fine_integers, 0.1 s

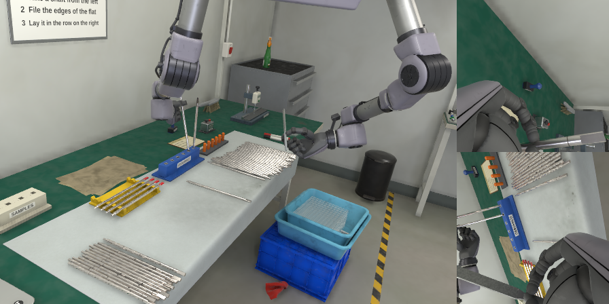R 126 -85 258, 9 95 28, 46 21 -86, 0, tips 16 35 109, 21 54 110, 5 45 62, -12 43 56, -28 40 51. L 501 194 239, 62 -78 11, -65 -42 63, 0, tips 14 -37 109, 21 -53 110, 5 -45 62, -12 -43 56, -28 -40 50. Base. Camera -940 415 646, 89 -27 -38, -24 -96 11
12607,-8482,25771,-12785,-2300,-4739,0,1563,3526,10890,2145,5381,11017,500,4550,6240,-1176,4273,5591,-2773,4010,5110,50051,19357,23875,15785,-1671,12420,0,1441,-3705,10894,2141,-5324,10965,500,-4487,6240,-1177,-4275,5573,-2772,-4000,5040,0,0,0

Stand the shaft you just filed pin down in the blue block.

12624,-8475,25776,-12784,-2301,-4741,21,1876,4732,10197,2045,4284,10316,500,4552,6232,-1162,4282,5668,-2772,4013,5104,50150,19350,23575,15785,-1672,12417,0,1803,-4700,10513,2040,-4015,9861,500,-4489,6231,-1159,-4212,5614,-2731,-3929,5096,2,-1,-1
